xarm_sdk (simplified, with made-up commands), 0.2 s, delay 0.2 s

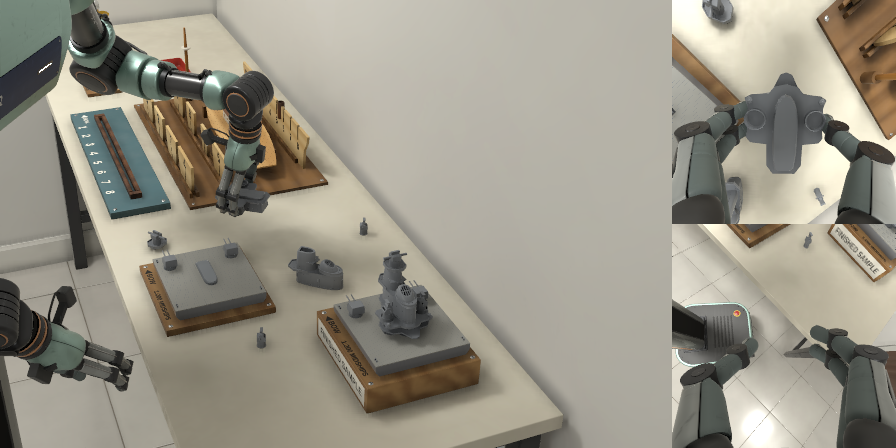R 300 -201 140, 25 55 -79, 97 -11 23, 57, tips 0 -38 145, 12 37 147, -12 37 147. L 296 403 99, -17 15 -97, 12 98 14, 71, tips 0 47 145, 12 -43 147, -12 -41 146. Base. Camera 880 -1172 1041, -21 83 -52, 97 25 1
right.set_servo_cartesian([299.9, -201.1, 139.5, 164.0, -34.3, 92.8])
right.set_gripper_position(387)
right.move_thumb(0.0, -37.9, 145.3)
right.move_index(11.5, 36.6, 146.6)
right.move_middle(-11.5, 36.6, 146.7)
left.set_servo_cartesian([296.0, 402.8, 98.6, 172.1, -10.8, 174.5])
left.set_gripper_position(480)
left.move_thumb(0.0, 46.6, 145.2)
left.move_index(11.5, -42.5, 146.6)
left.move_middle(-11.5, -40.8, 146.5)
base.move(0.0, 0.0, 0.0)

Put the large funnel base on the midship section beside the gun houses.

right.move_thumb(0.0, -37.6, 145.1)
right.move_index(11.5, 36.9, 146.6)
right.move_middle(-11.5, 37.0, 146.8)
left.set_servo_cartesian([297.2, 375.9, 109.4, 172.7, -6.5, 191.5])
left.set_gripper_position(381)
left.move_thumb(0.0, 15.7, 139.4)
left.move_index(11.5, -17.5, 142.6)
left.move_middle(-11.5, -16.1, 141.7)
base.move(0.0, -0.1, 0.0)
